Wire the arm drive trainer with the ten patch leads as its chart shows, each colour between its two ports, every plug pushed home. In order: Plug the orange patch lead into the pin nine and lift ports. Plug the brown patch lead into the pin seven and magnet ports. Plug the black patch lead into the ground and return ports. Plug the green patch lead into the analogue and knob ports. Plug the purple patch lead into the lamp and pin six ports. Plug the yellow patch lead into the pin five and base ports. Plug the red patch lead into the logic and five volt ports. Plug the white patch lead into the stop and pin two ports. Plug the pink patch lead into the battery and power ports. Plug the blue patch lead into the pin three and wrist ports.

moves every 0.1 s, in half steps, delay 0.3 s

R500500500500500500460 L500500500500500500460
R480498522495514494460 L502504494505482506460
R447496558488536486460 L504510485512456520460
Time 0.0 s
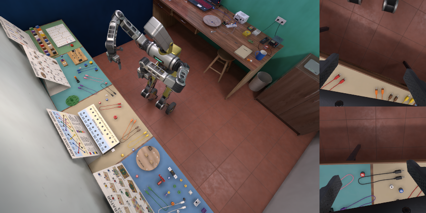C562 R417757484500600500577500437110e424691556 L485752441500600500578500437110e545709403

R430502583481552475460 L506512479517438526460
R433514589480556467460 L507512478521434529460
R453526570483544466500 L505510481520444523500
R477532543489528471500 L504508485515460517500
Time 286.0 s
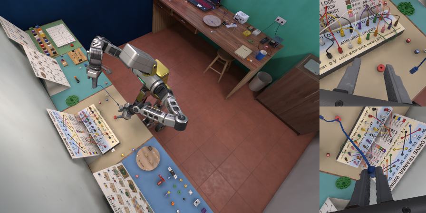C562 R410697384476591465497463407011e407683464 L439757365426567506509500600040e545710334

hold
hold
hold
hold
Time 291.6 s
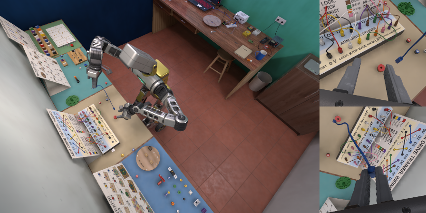C562 R410697384476591465497463407011e407683464 L439757365426567506509500600040e545710334

L474572546498562499500
L476568546496562499500
L475568547496562499500
L474564549496558499500
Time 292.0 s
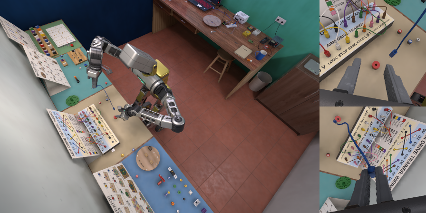C562 R410697384476591465497463407011e407683464 L435766372432569527537501593040e538714331

L467544551498540499500
L460520550500520500500
L463506542499508502500
L474504530499504502500
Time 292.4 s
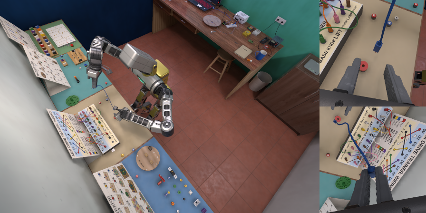C562 R410697384476591465497463407011e407683464 L429779382448570549570502572040e522723328

L487502515
Le492492503
L498498499500500500500
hold
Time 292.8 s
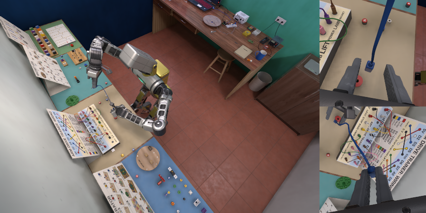C562 R410697384476591465497463407011e407683464 L423780389450570551573502569040e513722329

L500500500
L500502500500500500460
hold
L500500500
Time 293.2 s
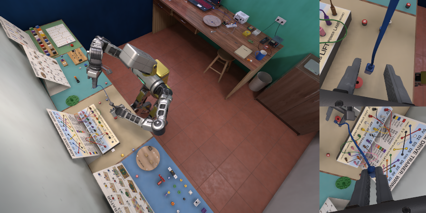C562 R410697384476591465497463407011e407683464 L423780389450570551573502569040e512721329

hold
hold
hold
R500502497500494503500 L499498492500498500500
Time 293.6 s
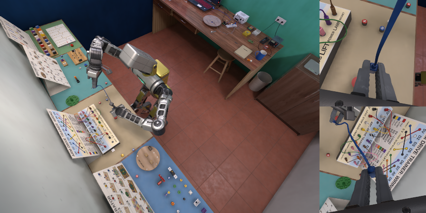C562 R410697384476591465497463407011e407683464 L423780389450570551573502569011e512721329

R496520486507472514500 L501494450500482500500
R494538474512448526500e489514491 L502490403501466498500
R495548466514436530500e486518488 L501488379501460498500
R495548466514434533500e484522488 L501488377500458497500
R495548466514434533500e483524486 L501488377500458497500
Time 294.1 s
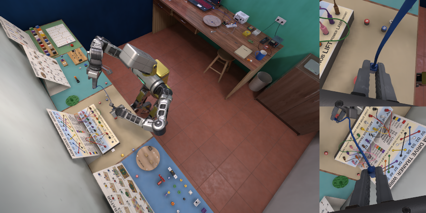C562 R410700382475590464512466407011e406685463 L423779382446570546567502575011e518721329

R495546466514434533500e485524484 L501488377501458498500
R495548466515434534500e486522483 L502490375500456500500
R493548465517434536500e489522482 L503494378498458499500
R495548466518436537500e490522481 L503512386500460497500
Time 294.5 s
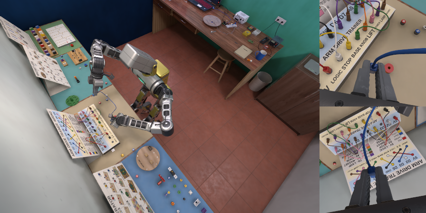C562 R409709376472588461555482419011e403688461 L423777359437571531545501589011e527720328

R495548466518436537500e490522481 L504540400500466497500e501518496
R495548466518436537500e490522484 L502576436500478500500e492534491
R493546465518436537500e493522483 L501596472500490500500
R495546466520438538500 L500568494
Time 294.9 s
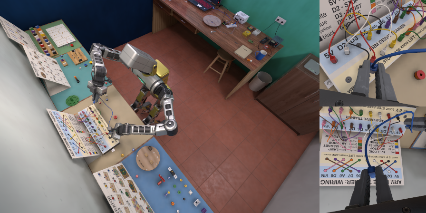C562 R407720368469585457590513459011e400694456 L424777331431572509513500599011e532721329

R493548468518438540500 L500524500
R495546466518438540500
R493548468520440541500
R493548468521440542500
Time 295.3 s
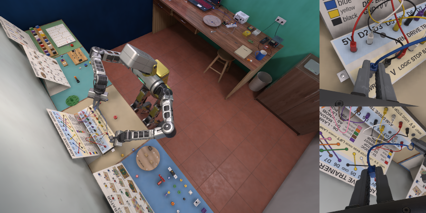C562 R406729361467582454593538500011e399698453 L424792325430572504505500600011e529726327

R495546466521440542500e503514481
R495546466521442542500e507512480
R495546466521442542500e506516478
R495548466523442544500e506518478
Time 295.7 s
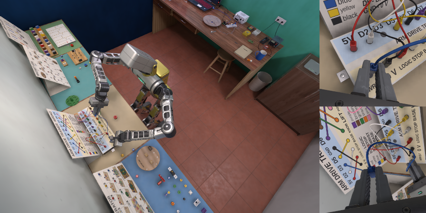C562 R405741353464579450562561550011e399704448 L424792325430572504506500600011e529726327

R492546467522444545500
R495548466522444545500
R495548466525444545500
R495546466526446546500
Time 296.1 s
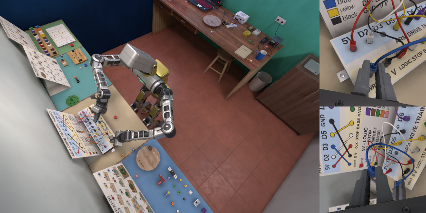C562 R403750347461576447521563575011e400706444 L424792325430572504506500600011e529726327

R495546466525446548500
R495546466525446548500e517514475
R493550468525448548500e518516473
R495564469525450545500e518526470
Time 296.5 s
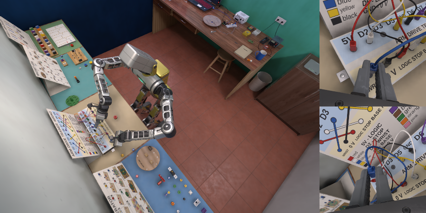C562 R402761339459572444463543582011e403712437 L424792325430572504506500600011e529726327

R495584472521456540500e515540471
R497606482513472527500e511554472
R501614493505486512500e507560477
R501576498
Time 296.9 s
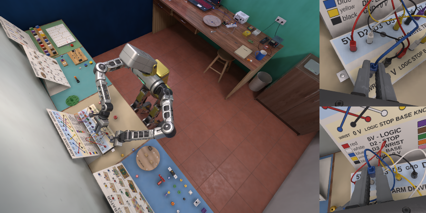C562 R401771333457568441428514568011e406715432 L424792325430572504506500600011e529726327

R500528500
hold
hold
R499470502502502501500
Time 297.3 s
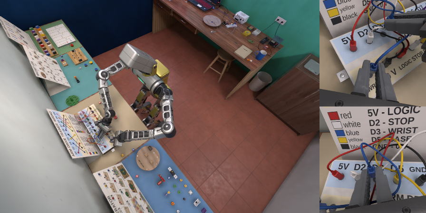C562 R400792330457566439419500558011e407726428 L424792325430572504506500600011e529726327

R499440502
R500422500
R503428500
R514444502
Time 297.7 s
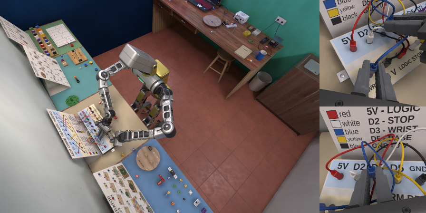C562 R400788330456566439419500559011e407722428 L424792325430572504506500600011e529726327

R527466502
R521486500
R508496499
hold
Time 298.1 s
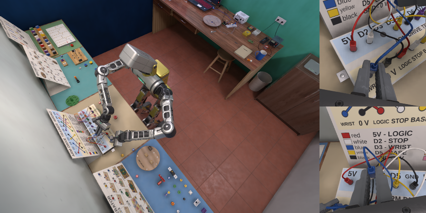C562 R402775331456566440419500559011e407717430 L424792325430572504506500600011e529726327

hold
hold
hold
R499504502
R499522504
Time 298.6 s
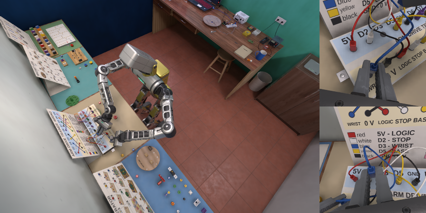C562 R405773331456566440419500559011e408716430 L424792325430572504506500600011e529726327

R498542506
R499554504e498522493
R502558501e501524493
R501554498e502526491
R496546499
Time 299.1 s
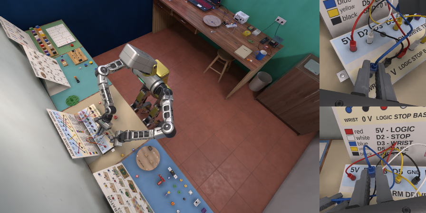C562 R404778331456566440419500559011e408718430 L424792325430572504506500600011e529726327

R487532497
R480522496
R483512496501498498500
R488504495
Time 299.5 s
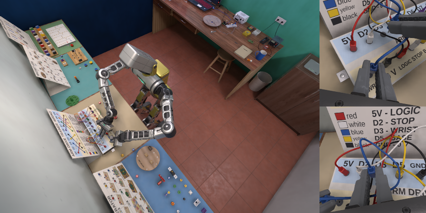C562 R404790331456566440419500559011e408724427 L424792325430572504506500600011e529726327

hold
hold
R500500500
hold
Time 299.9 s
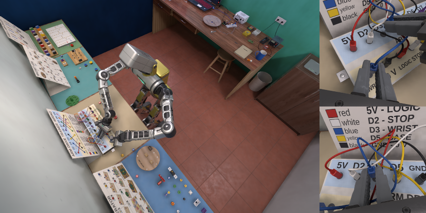C562 R400792330457567440419500558011e407726428 L424792325430572504506500600011e529726327

R500502500 L500502500
R500508500499502502500 L503508500
R500514500 L506516500500498500500e504514498
R500516500 L503518500e507518498
R500514500 L500514500e504516498
R500512500 L498510499
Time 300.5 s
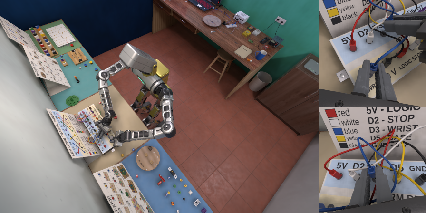C562 R400793330456567440419500559011e407726427 L424793325430572504506500600011e529726327

R498508499 L498508499
R500508500 L500506500
R502512501 L503508500
R502516501 L502512501
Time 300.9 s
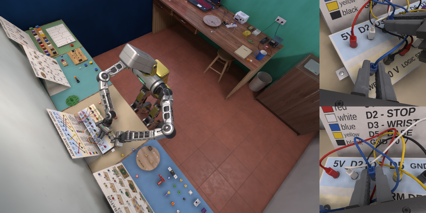C562 R400796330456566440419500559011e408729427 L425796325430572503505500600011e530729327

R500516500 L502514501
L500514500
hold
hold
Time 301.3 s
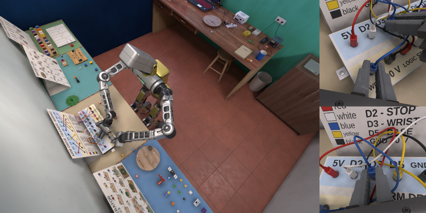C562 R401797331455566439419500559011e408730427 L425797325430571503505500600011e530730327

L498514499500500503500
R500510500 L498520499500500506500
L497524500500500506500
L495526503502500504500
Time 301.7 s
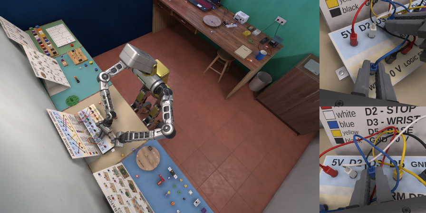C562 R401797331455566439419500559011e408730427 L425798325430571503505500600011e529730327

R501516498498500499500 L494528500501500498500
R501522496 L494530498501500493500
R497528497497498500500e492528503 L494532500502502489500
R494530498496498502500e489530506 L495526503502500489500
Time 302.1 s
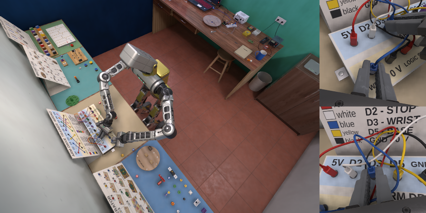C562 R401797331455565439419500559011e408730426 L425798325426567503504501600011e531732327

R495530496501500498500e496528502 L499512502501500493500
R500526494507500495500e507516492 L502502501500500500500
R497524497508500494500 L502498501
R494522500508500494500 L500498500
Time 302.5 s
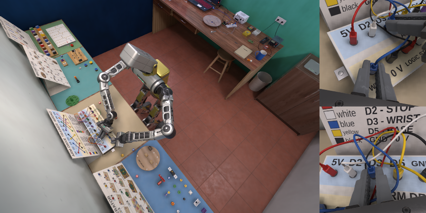C562 R401799331454562436419500558011e406733427 L425799325429571503504501600011e529731327

R496514502505500497500
R499504502501500498500
R499502502
hold
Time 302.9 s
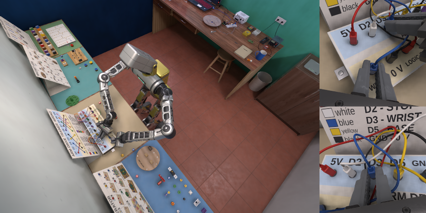C562 R400799330456565438419501559011e407733427 L425799325429570503504501600011e529731327

hold
R502502501502500501513 L501498498500500500513
hold
R500502500500500500500
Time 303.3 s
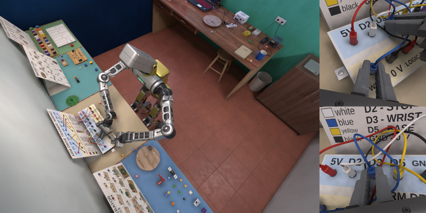C562 R400799330456565438419501559011e406733427 L425799325429570503505500600011e529731327

hold
hold
R500500500
R514486517 L520488501
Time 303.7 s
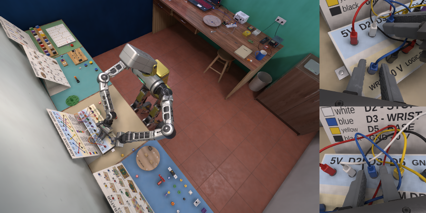C562 R401799330456565439419500559024e406733427 L425799324429570503505500600024e530731327

R539462550 L554460499
R562448575 L581444504502500504500
R576454584 L586450516502502510500
R574460580495498496500e485450529 L560478531504504522500
R570454572489490491500 L516510548506504542500
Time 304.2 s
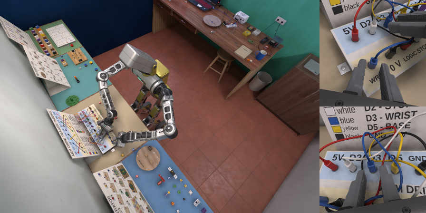C562 R406794337456565438419500559024e403725432 L432794324429570503504501600024e542730329

R528438559474486488500 L496526550506498558500
R479428545456482486500 L505524536503486561500
R443436551448484492500 L528510519499476560500e531540516
R430468572452490503500 L550500506495468554500e534534519
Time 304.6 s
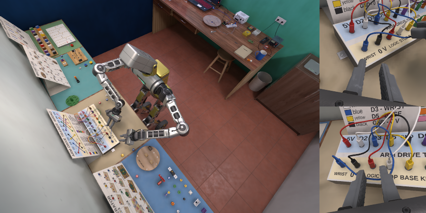C562 R420783353461562432417507555024e397717441 L441791332415552506507498600024e556737332

R433504587461494514500 L549498498494470540500
R443530593470498519500 L527496497496484520500
R453552594478500526500
R466562595485500529500e492592601 L498500499e498500499
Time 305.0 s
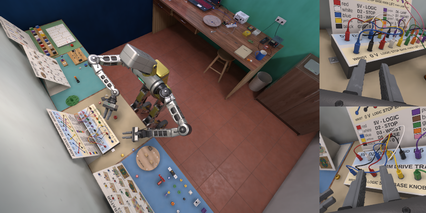C562 R409773366470536412412525541024e382725468 L449793335402514489488499599024e562744336

R476566595490500533500e504600612
R483570596494498534500e519592612
R491556574496496529500e520556584 L500500500
R497528537e511522539
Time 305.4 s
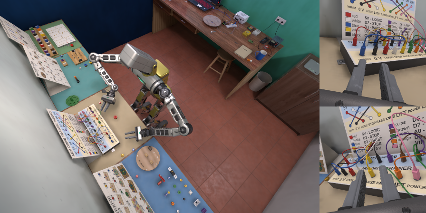C562 R400784386465517408408514537024e379744491 L450793335402509484484500599024e561744336

R499506507499500504500
hold
hold
E491500
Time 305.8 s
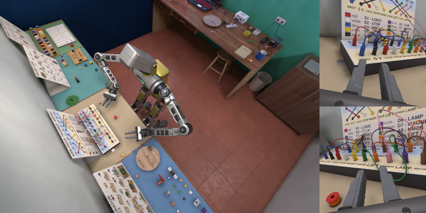C562 R398793399465509407406500535024e382752502 L450793335402509485484500599024e561744336

E468500
E437500
E414500
E410500
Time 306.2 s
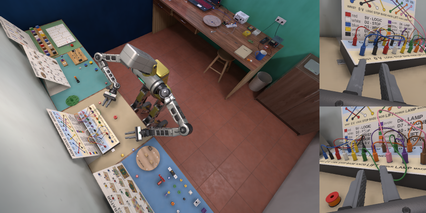C562 R398793399464509407407500536024e382752501 L450793335402509485484500599024e561744336

E429500
hold
hold
hold
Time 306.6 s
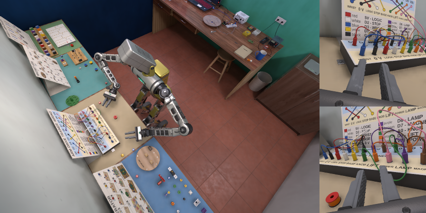C562 R398793399464509407407500536024e382752501 L450793335402509485484500599024e561744336

hold
hold
hold
hold
